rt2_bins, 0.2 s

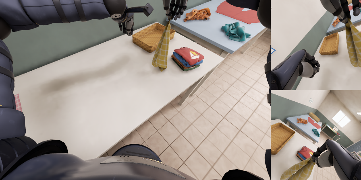R 680 -69 345, 17 -17 -97, 69 -68 24, 0, tips 15 41 124, 21 47 125, 8 49 126, -13 47 122, -28 49 109. L 641 111 275, 24 0 -97, -97 0 -24, 0, tips 14 -42 123, 22 -51 125, 4 -50 125, -13 -51 122, -28 -53 109. Base. Head 8 56. Camera 121 10 556, 55 8 -83, 14 -99 0

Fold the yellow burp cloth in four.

0 128 128 124 128 128 128 255 128 128 128 128 128 128 128 128 128 128 128 128 128 128 128 128 128 128 128 128 128 255 128 128 128 128 128 128 128 128 128 128 128 128 128 128 128 128 128 128 128 128
